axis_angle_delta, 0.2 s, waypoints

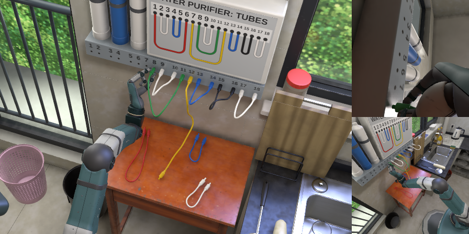R 751 68 428, 79 -40 46, -9 66 75, 3, tips 14 33 124, 16 56 126, 7 45 63. Base. Camera -333 -455 1649, 59 22 -78, 40 -91 4

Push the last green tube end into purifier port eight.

position: 0.5 -0.1 -0.1; rotation: 0.62 0.20 0.76 1.6; gripper: 0.0; thumb: 0.5 3.0 -1.3; index: 0.5 -2.9 -1.5; middle: 0.0 0.0 0.0
base: 0.0 0.0 0.0
